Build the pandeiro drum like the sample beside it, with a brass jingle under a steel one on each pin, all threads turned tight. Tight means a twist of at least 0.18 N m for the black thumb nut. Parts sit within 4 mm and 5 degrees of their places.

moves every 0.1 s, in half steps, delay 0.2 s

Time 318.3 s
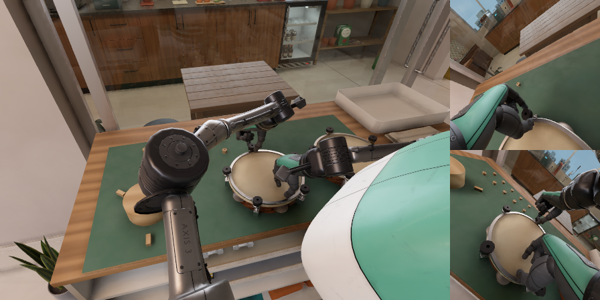C541 R538625355498600501464499593012t515528623i516566624m506543573r491541565l479539558e635580331 L520623398500600500547500412009t517470624i515436625m507456570r490460562l479460556e476564306

Lt497477492m500500497l500500498e504524510
L500504500500508500500
Lt500478492i494516493m500500497r500499498l500499498
hold
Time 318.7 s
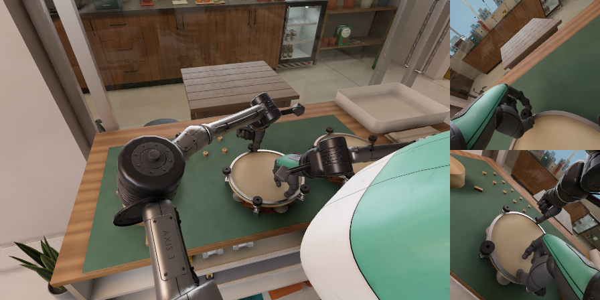C541 R538625355498600501464499593012t515528623i516566624m506543573r491541565l479539558e635580331 L521623398500600500523500403004t517468624i525444624m507456566r490460559l479460553e472565304

Lt501482493i497510496m500499498
Lt501484494i501509497r500499499l500499499
Lt501485494
Lt500493497i499500500m500500503r500500501l500500501
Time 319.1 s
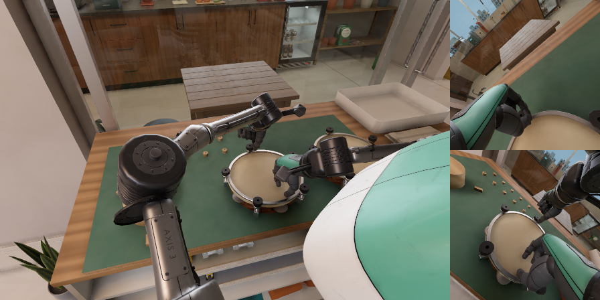C541 R538625355498600501464498593012t515528623i516567624m506543573r491541565l479539558e635580331 L521623398500600500522500402000t516461622i518454620m507455563r490459557l478459552e471565304

L493502504t498506501i493485504m500502507r500501504l501501503
Lt498515502i492475505m499501507r500501508l501502507
L493498501t497516502i494475504m499500506l500501504
L493486501i495476503m500500505
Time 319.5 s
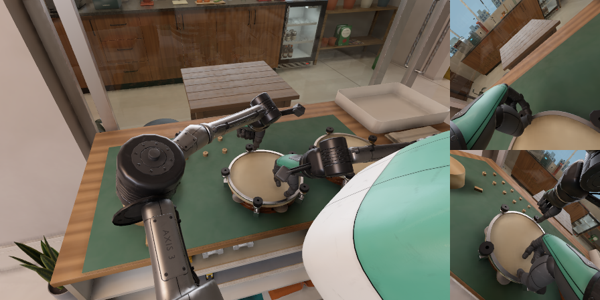C541 R538625355498600501464498593012t515528622i516567624m506543573r491541565l479539558e635580331 L521623398500600500522500402000t517464622i519451622m507457568r491460559l479459553e471565304

L497476500500490500500t500504501i498490501m500500502r500500502l500500502
L497482500500452500500i500499500m500500502r500500502
L497494500500424500500i501504500
L499502499500440500500
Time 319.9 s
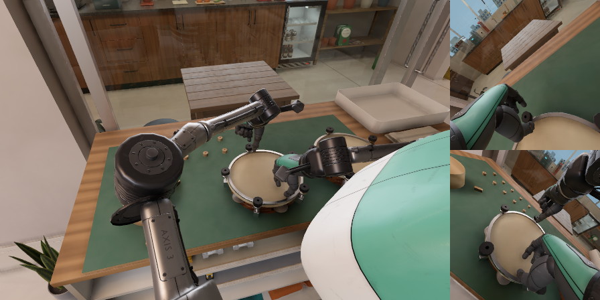C541 R538625355498600501464498593012t514528622i516567624m506543573r491541565l479539558e635580331 L519619398500600500528500404022t515477624i514425626m506457573r490460565l478460558e473563304

L500504497500474500500m500500501l500501501
hold
hold
hold
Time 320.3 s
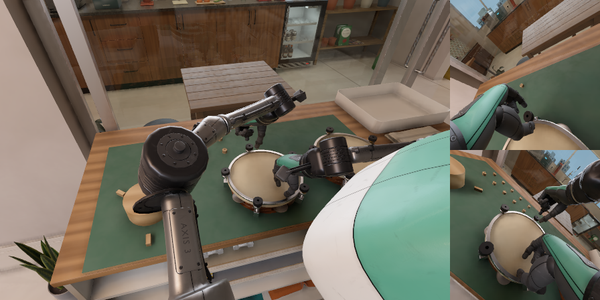C541 R538625355498600501464498593012t515528622i516567624m506543573r491541565l479539558e635580331 L519618398501600500558500418019t515477625i515429626m506457574r490460566l478461559e480563306

L493504498499492501500e528520513
L486508494499486501500t500496500i500503500e529518514
L489520494t500494500i500505500
L495532497t500494500i500506500
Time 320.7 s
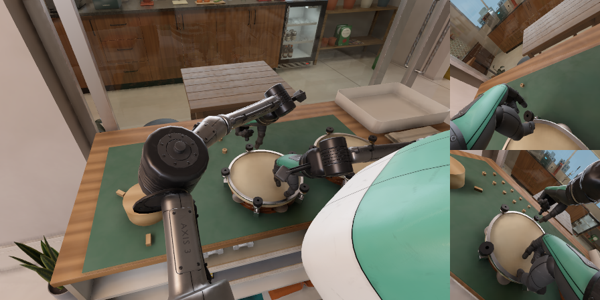C541 R538625355498600501464498593012t515528622i516567624m506543573r491541565l479539558e635580331 L519618398500600500559500419019t515477625i515429626m506457574r490460566l478461559e480563306

L499530499t500494500i500506500
Lt500500499i500503500
Lt500495498i500505498r500500499
Lt501490497i501510497m500500497r500500497l501499498
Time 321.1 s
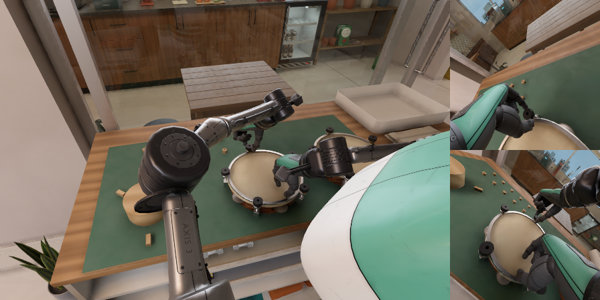C541 R538625355498600501464498593012t515528622i516567624m506543573r491541565l479539558e635580331 L517622397500600500563500422012t515472625i515434626m506457574r490460566l478461559e480563307

Lt501486496i502513496
Lm500500497r500500497l501499497
Lm500500497r500500497
L500506500500512500500t502481494i503519494m500500497l500500498
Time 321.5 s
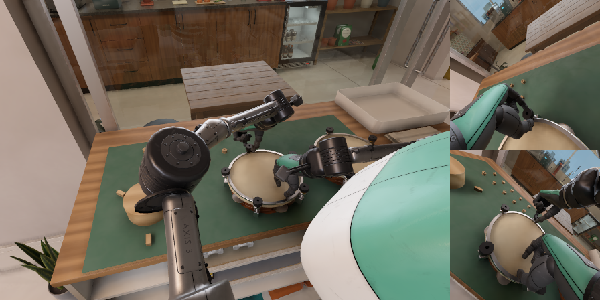C541 R538625355498600501464498593012t515528622i516567624m506543573r491541565l479539558e635580331 L517622397500600500563500422010t515471624i515435625m506456572r491460564l479460558e480563307

L499504501500532500500t502482495i503518495m500500497r500500497l500500498
L499504501499550499500t501488497i502511497m500500497l500500498
L499506501499558499500m500500497r500500497l500499498
L500506500499546499500t499488497m500500497l500499498e484524503
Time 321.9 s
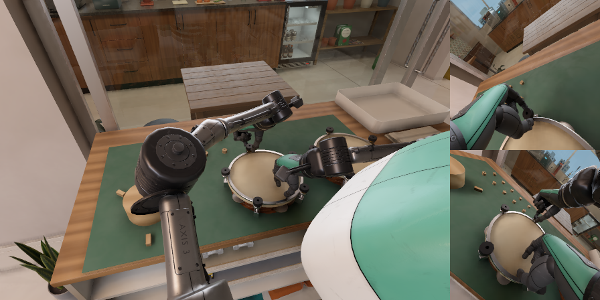C541 R538625355498600501464498593012t515528622i516567624m506543573r491541565l479539558e635580331 L517622397499600500551501414010t516471624i515436625m506456568r491460560l479460555e475564305

L499504499500524500500t498487496i502512496m500500497r499499498l500499498
Lt497484495i502515495l500499498
Lt497482494i503517494m500499498
Lt497480493i504520493r500499499
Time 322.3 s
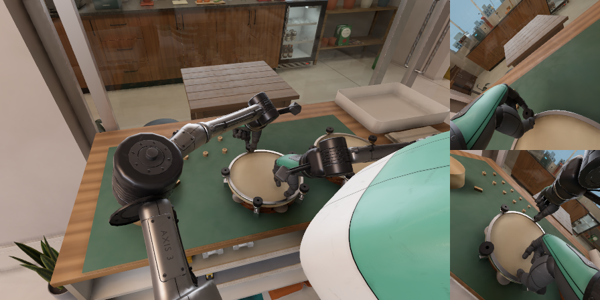C541 R538625355498600501464498593012t515528622i516567624m506543573r491541565l479539558e635580331 L517622397500600500527500404009t519470624i515436625m507456564r490459558l479459552e470564303

Lt497477492i504522492l500500499
Lt497475491i504525490r500499499
L500504500499510499500r500499499
L500506500499524499500r500498499
L500506500499538499500
L500504500499542499500
